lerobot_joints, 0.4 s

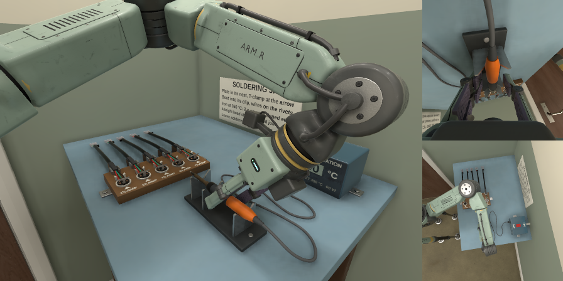R joints -16 113 102 112 -116 -110 9, 554 -130 48, -13 63 -77, -97 8 23, 43. Torso joints 590. Base. Camera 325 -343 283, 62 68 -38, 74 -68 0
{"j1.pos": -16.1, "j2.pos": 113.4, "j3.pos": 102.2, "j4.pos": 112.4, "j5.pos": -116.3, "j6.pos": -109.9, "j7.pos": 8.6, "grip.pos": 36, "t1.pos": 590.5, "forward.pos": 0.0, "left.pos": 0.0, "turn_left.pos": 0.0}

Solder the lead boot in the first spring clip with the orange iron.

{"j1.pos": -16.1, "j2.pos": 113.4, "j3.pos": 102.2, "j4.pos": 112.4, "j5.pos": -116.3, "j6.pos": -109.9, "j7.pos": 8.6, "grip.pos": 3, "t1.pos": 590.5, "forward.pos": 0.1, "left.pos": 0.2, "turn_left.pos": 0.0}
